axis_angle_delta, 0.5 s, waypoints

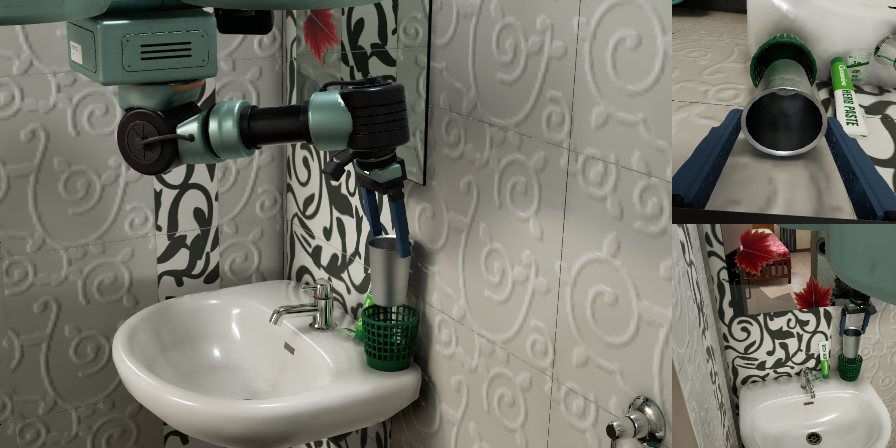R 450 46 1073, 21 0 -98, 0 100 0, 74. Camera -441 -1406 1633, 46 84 -30, 88 -48 1

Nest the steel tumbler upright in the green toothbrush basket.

position: 0.1 -0.2 -4.7; rotation: -0.18 -0.73 -0.66 0.1; gripper: 5.8
